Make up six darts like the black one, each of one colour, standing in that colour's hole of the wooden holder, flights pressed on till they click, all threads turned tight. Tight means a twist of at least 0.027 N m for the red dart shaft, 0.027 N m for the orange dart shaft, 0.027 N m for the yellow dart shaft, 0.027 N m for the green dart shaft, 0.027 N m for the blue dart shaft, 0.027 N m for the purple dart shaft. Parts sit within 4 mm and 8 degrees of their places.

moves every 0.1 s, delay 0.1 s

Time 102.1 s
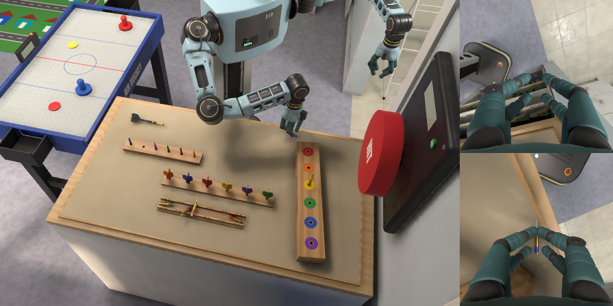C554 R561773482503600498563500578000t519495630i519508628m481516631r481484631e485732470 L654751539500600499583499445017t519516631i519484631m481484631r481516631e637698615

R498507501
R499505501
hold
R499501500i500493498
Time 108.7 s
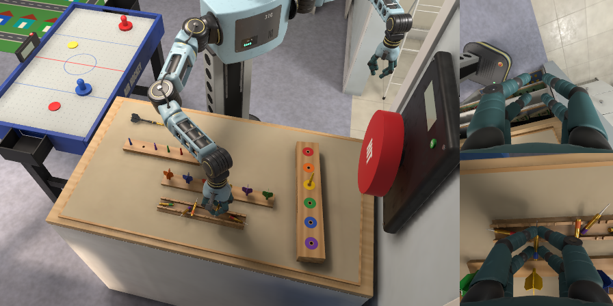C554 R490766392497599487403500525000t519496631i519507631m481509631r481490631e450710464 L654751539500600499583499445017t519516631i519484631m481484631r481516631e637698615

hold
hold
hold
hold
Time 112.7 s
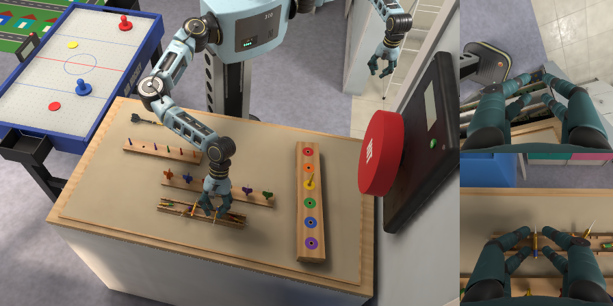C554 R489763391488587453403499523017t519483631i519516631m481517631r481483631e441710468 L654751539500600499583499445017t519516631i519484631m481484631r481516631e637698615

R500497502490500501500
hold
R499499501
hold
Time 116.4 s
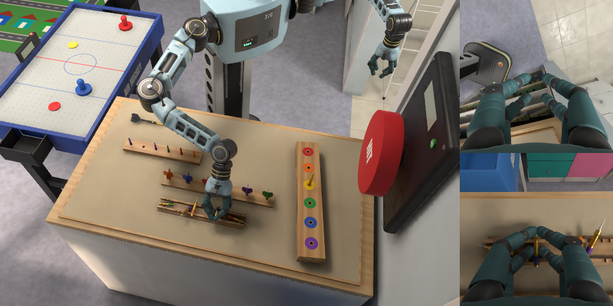C554 R490770390486581443403500524000t519494631i519507631m481510632r481489631e439713470 L654751539500600499583499445017t519516631i519484631m481484631r481516631e637698615

R499494500
R500488501500500499500
R502483504501501497500
R507482510502502494500
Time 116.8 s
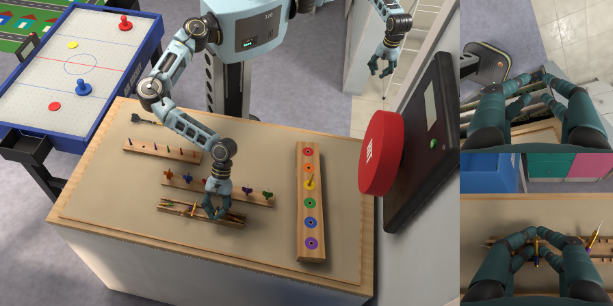C554 R490768390486581443403500524000t519494631i519507631m481510632r481489631e439712470 L654751539500600499583499445017t519516631i519484631m481484631r481516631e637698615

R515478520504505487500
R523474530506508480500
R531471540509510474500
R537471546512512470500
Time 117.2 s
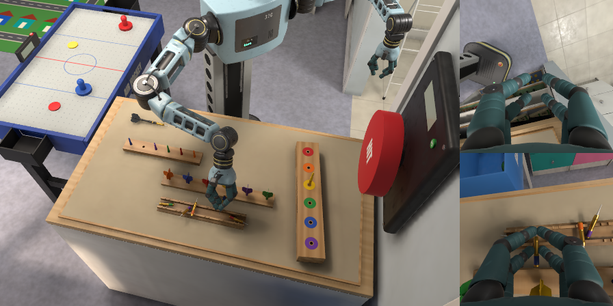C554 R496760397496585447406515530000t519494631i519507631m481510632r481489631e436710471 L654751539500600499583499445017t519516631i519484631m481484631r481516631e637698615

R540474550515514468500
R542477552517515467500e491492505
R544481554519515468500t500502499
R545484555522515468500
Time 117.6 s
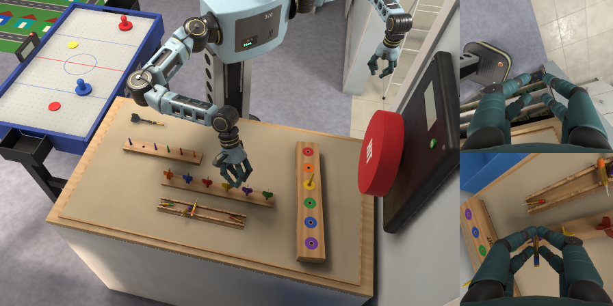C554 R510752414521589460423541549000t519494631i519507631m481510632r481489631e432708473 L654751539500600499583499445017t519516631i519484631m481484631r481516631e637698615

R547488556524515469500i500497498
R548491557527515470500
R549494558529514472500
R550497559531513474500
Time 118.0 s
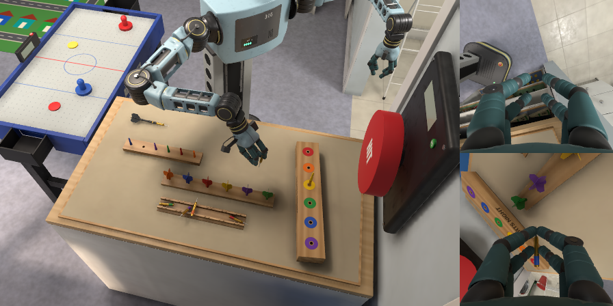C554 R527748433547585477450547573000t519494631i519508630m481510632r481490631e431708474 L654751539500600499583499445017t519516631i519484631m481484631r481516631e637698615

R551501559532513475500
R551504559534512477500
R549507557534510479500
R546509554532508481500
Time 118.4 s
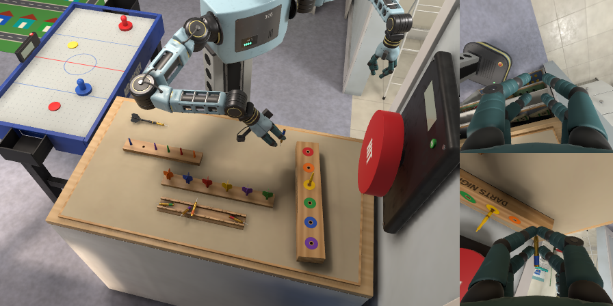C554 R545748453568573498474527593000t519494631i519508630m481510632r481490631e433713473 L654751539500600499583499445017t519516631i519484631m481484631r481516631e637698615

R537509544526506485500e515520497
R526507532520504490500
R514504519512502494500
R506502509
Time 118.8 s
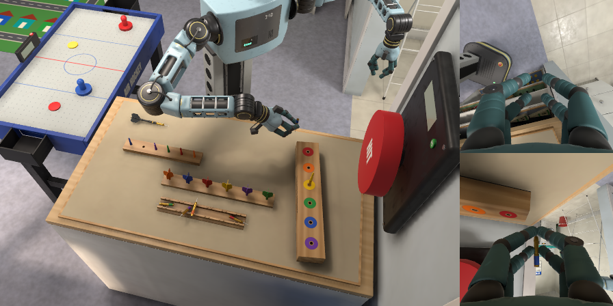C554 R558751467579560512483502598000t519494631i519508630m481510632r481490631e438719472 L654751539500600499583499445017t519516631i519484631m481484631r481516631e637698615

hold
hold
hold
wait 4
B500499498
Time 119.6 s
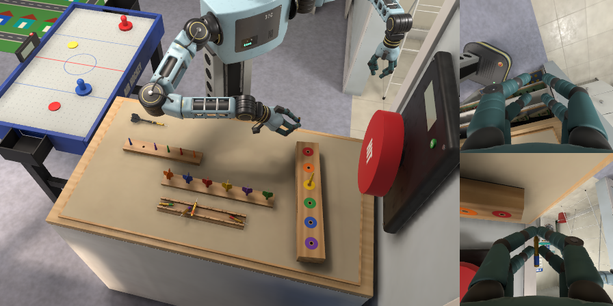C554 R559751468580558514483500599000t519494631i519508630m481510632r481490631e439721472 L654751539500600499583499445017t519516631i519484631m481484631r481516631e637698615

B498498492
R498500500 B497495483
B495493473
B493490464
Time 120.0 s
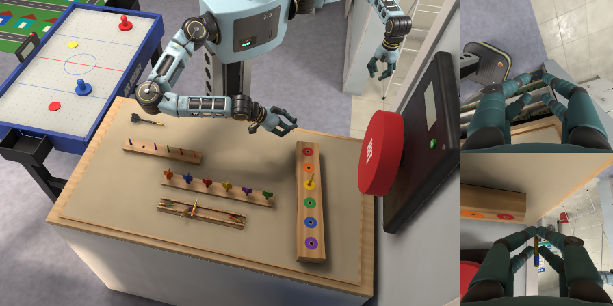C554 R554751467580558511486500599000t519494631i519508630m481510632r481490631e436721474 L652752535500600498582499442017t519516631i519484631m481484631r481516631e637698612

B491488456
B490485449
B488484442
B487482435
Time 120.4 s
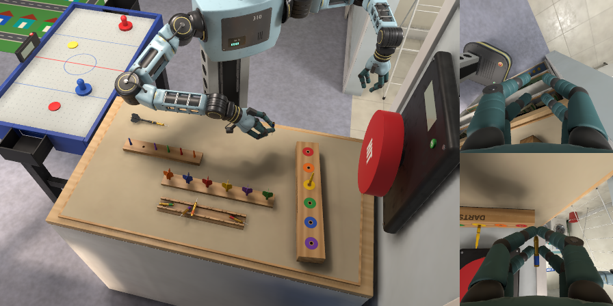C554 R533751463581558500500500600000t519494631i519508630m481510632r481490631e418721485 L638751517500600499573499432017t519516631i519484631m481484631r481516631e635698597

B486481429
B485479425
B483479421
R499499501 B483478418
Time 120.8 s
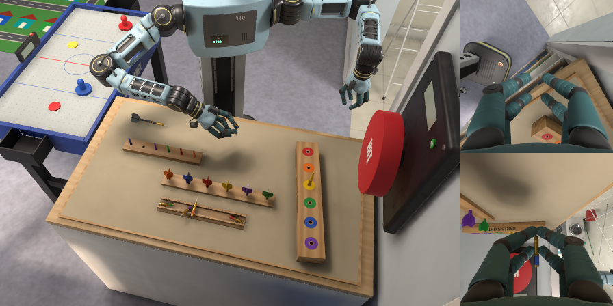C554 R499751464580558483521500598000t519494631i519508630m481510632r481490631e392721509 L614751494500600499557499418017t519516631i519484631m481484631r481516631e627698574

B483478417
B483477417
B482477417
B483478418
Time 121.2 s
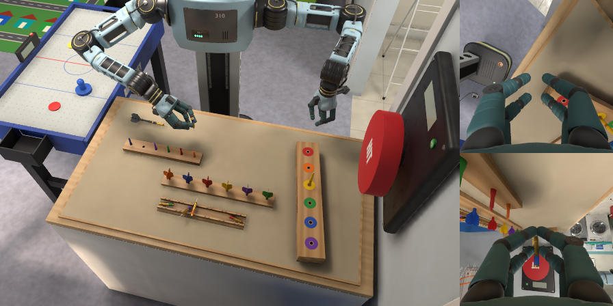C554 R456751475572558462547500588000t519494631i519508630m481510632r481490631e364721552 L575751473499600499532499405017t519516631i519484631m481484631r481516631e608698543

B484479420
B484479424
B485480429
B487482434
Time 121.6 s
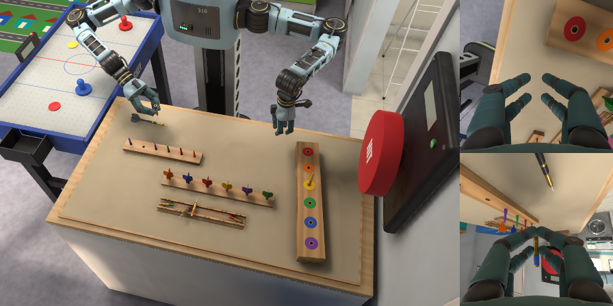C554 R428751490563558448564500577000t519494631i519508630m481510632r481490631e354721580 L544751464499600499513499401017t519516631i519484631m481484631r481516631e593698528

B488484440
B489486447
B491488455
B493490463
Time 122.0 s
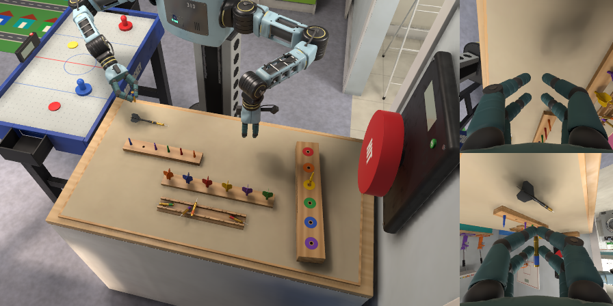C554 R407751507553558438576500565000t519494631i519508630m481510632r481490631e349721610 L517751462499600499495499400017t518516631i519484631m481484631r481516631e575698516

B495492472
B496494481
B498497490
hold
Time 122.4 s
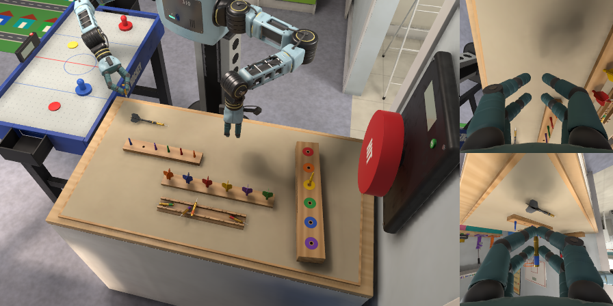C554 R399751516548558434581500559000t519494631i519508630m481510632r481490631e349721624 L505751463499600499488499401017t519516631i519484631m481484631r481516631e565698512

hold
hold
hold
hold
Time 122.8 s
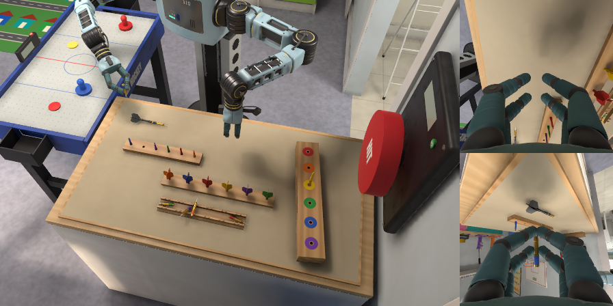C554 R399751516548558434581500559000t519494631i519508630m481510632r481490631e349721625 L505751463499600499488499401017t519516631i519484631m481484631r481516631e565698511

L491500502t500503500i500497500m500496500r500504500
L480501502500499500500
L461503501501498500500
L445504502501497500500
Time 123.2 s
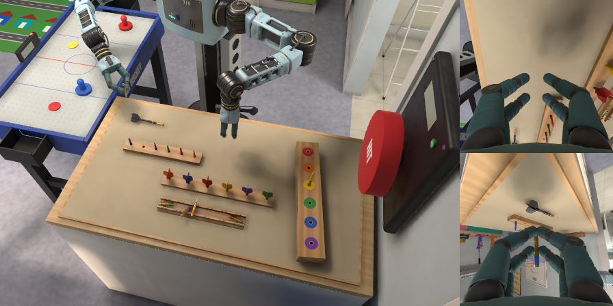C554 R399751516548558434581500559000t519494631i519508630m481510632r481490631e349721625 L501752463499600499488499401021t519519631i519481631m481481631r481519631e564699510

L432505502501496500500
L425505503501496501500
L422505503501496501500
L421505504501496501500e437503468
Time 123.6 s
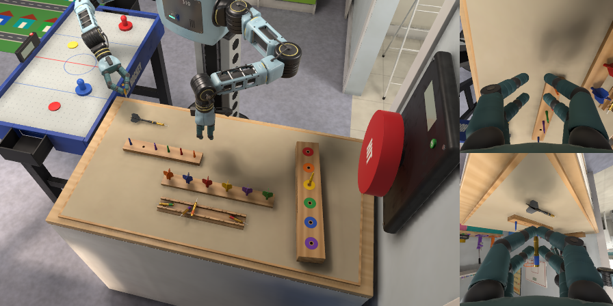C554 R399751516548558434581500559000t519494631i519508630m481510632r481490631e349721625 L478754463499600501493501400022t519519631i519481631m481480631r481520631e550701498

L421505503501496501500
L421505503501496501500
L421505503500496501500
L421505503500496501500
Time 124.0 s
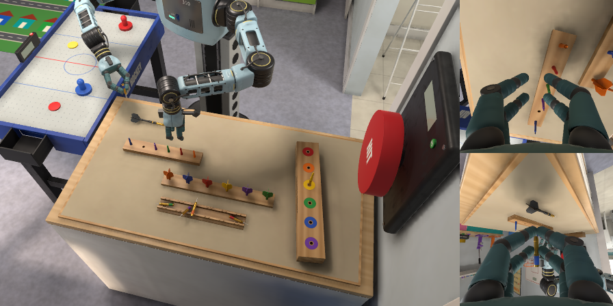C554 R399751516548558434581500559000t519494631i519508630m481510632r481490631e349721625 L451756464499600503497503400022t519519631i519481631m481480631r481520631e527702488

L421505503500496501500
L422506503501496501500
L425506503500496501500
L431505502500496501500
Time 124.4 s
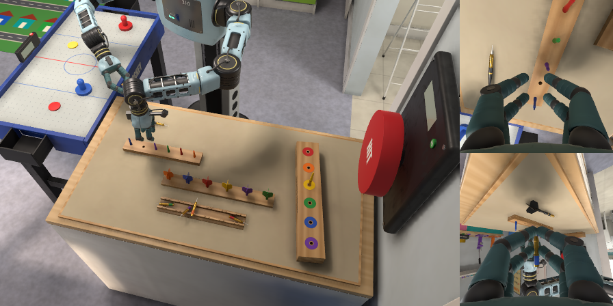C554 R398751516548558434581500559000t519494631i519508630m481510632r481490631e349721625 L424758465500600505502505400022t519519631i519481631m481480631r481520631e500704487

L445503502
L461502502500498501500
L479501501
L491500500
